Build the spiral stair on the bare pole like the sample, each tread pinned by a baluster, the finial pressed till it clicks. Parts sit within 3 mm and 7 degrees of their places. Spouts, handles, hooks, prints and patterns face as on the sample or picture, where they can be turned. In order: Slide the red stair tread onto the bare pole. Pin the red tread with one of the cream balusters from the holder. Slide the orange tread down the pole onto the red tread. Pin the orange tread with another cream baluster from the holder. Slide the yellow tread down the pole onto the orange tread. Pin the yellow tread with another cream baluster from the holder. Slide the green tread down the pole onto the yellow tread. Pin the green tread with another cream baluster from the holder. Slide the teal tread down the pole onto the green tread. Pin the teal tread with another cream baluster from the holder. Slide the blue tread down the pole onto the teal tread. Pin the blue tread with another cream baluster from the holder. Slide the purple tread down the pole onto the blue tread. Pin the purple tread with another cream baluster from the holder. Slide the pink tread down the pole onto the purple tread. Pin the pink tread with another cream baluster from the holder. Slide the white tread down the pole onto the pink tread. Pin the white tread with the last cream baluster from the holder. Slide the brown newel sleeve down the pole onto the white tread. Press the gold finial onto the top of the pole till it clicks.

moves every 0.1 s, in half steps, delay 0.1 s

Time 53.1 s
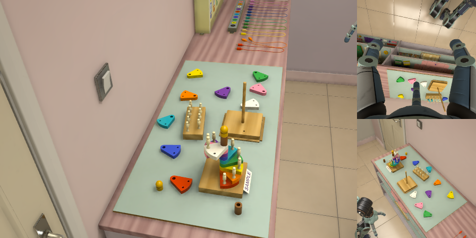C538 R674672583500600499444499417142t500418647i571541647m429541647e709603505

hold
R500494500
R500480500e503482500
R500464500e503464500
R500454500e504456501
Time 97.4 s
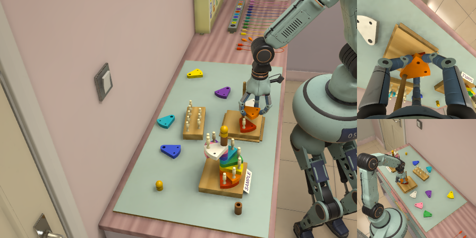C538 R560717536498600500480500402044t500482645i519511645m457525646e625594537

R500542500499496502500
R500528500m535480488
R500518500500498500500
hold
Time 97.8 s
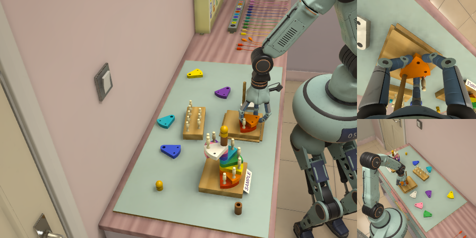C538 R560725536498600500482499402044t500482645i519511645m456525646e619597536

hold
hold
Rt500503498i490495495m512493499
Rt500488500i507504499m487508500
Rt500489498i506504498m484509498
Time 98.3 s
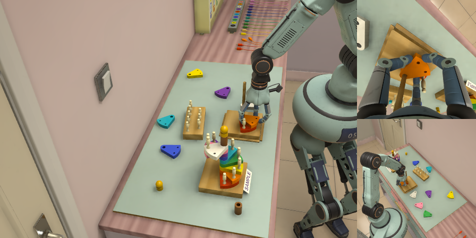C538 R560726536498600500482499402044t500482645i519511645m456525646e618597536

Rt500489498i506505498m485510498
Rt500498501i507504501m496502500
Rt500502502i503502502m505497501
Rt500504502i501500503m508496501
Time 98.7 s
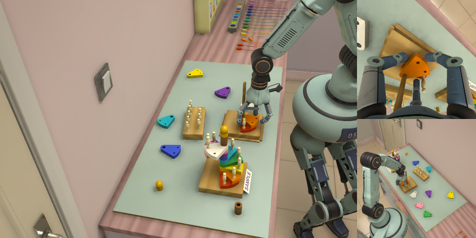C538 R560726536498600500482499402069t500470644i525515643m442534645e618597536

Rm506497501
Rt500501501
hold
hold
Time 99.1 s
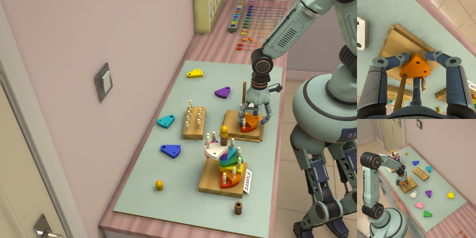C538 R560726536498600500482499402061t500473647i527515646m449529647e618597536

hold
R502480501
R502458501
R500442500
R500438500
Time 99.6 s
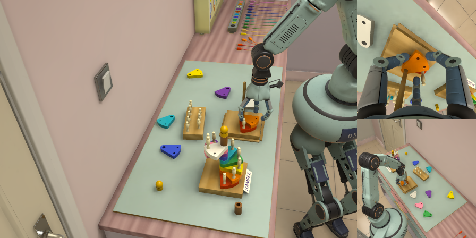C538 R561720537498600499482499402061t500473647i527515646m450529647e621595537

R500460500
hold
hold
hold
